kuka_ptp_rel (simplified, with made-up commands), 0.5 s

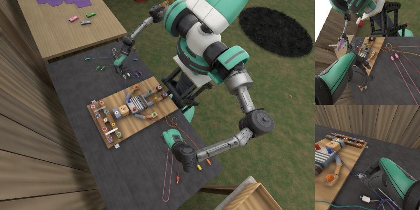R joints -21 61 5 124 59 -41 36, 409 -245 51, 2 48 -88, 100 -2 1, 2, tips 23 35 125, 22 59 127, 5 44 116, -9 33 67, -20 34 60. L joints 98 69 -90 82 130 -94 -110, 460 336 222, 17 -11 -98, 52 86 0, 9, tips 21 -30 124, 21 -63 125, 5 -44 116, -9 -33 67, -20 -34 60. Torso joints 282. Base. Camera 671 408 928, -34 -33 -88, -83 55 12

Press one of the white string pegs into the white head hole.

R: PTP_REL {A1 41.27, A2 -8.55, A3 -27.41, A4 -4.02, A5 -1.89, A6 -24.37, A7 -24.10}
R: GRIP(0.0)
L: PTP_REL {A1 -0.04, A2 0.06, A3 -0.02, A4 0.08, A5 -0.01, A6 0.05, A7 -0.01}
L: GRIP(9.3)
